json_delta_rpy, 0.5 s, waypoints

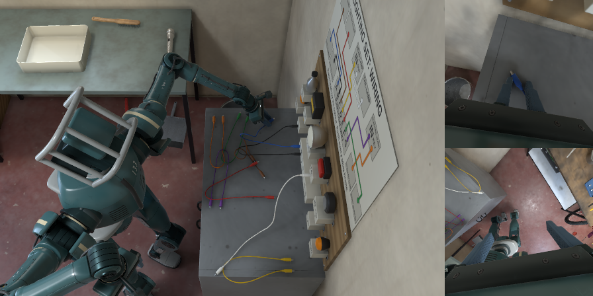R 322 -252 1340, 0 0 -100, 0 -100 0, 110. L 331 662 916, 53 25 -81, 45 -89 1, 27. Base. Camera 671 -365 2421, -26 46 -85, 88 47 -1

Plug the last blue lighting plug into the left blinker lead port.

{"right": {"position": {"x": -0.1, "y": 0.2, "z": 0.0}, "rotation": {"roll": 0.0, "pitch": 0.1, "yaw": 0.0}}, "left": {"position": {"x": -1.3, "y": -0.4, "z": 17.4}, "rotation": {"roll": 0.4, "pitch": 0.3, "yaw": 0.0}}, "base": {"forward": -0.1, "left": -0.3, "turn_left": 0.0}}
